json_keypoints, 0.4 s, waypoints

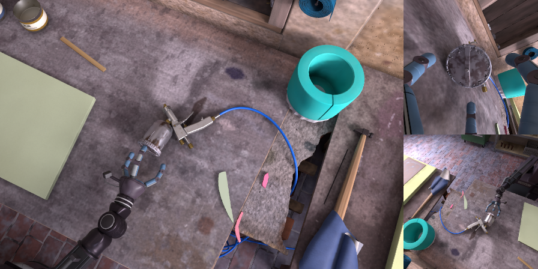R 222 817 53, -7 99 -13, 86 12 50, 119, tips 0 -68 146, 58 34 147, -59 34 146. Camera 526 609 1206, -13 30 -94, 91 42 0
{"arm": {"points": [229.5, 698.2, 68.9, 161.9, 808.2, 18.0, 281.5, 825.5, 87.6], "thumb": [0.0, -67.8, 146.4], "index": [58.2, 33.8, 146.6], "middle": [-58.7, 34.5, 146.2]}}

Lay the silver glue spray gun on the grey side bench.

{"arm": {"points": [230.4, 689.8, 71.6, 162.7, 799.8, 20.8, 282.3, 817.2, 90.3], "thumb": [0.0, -68.1, 146.5], "index": [58.1, 33.7, 146.4], "middle": [-58.8, 34.6, 146.5]}}
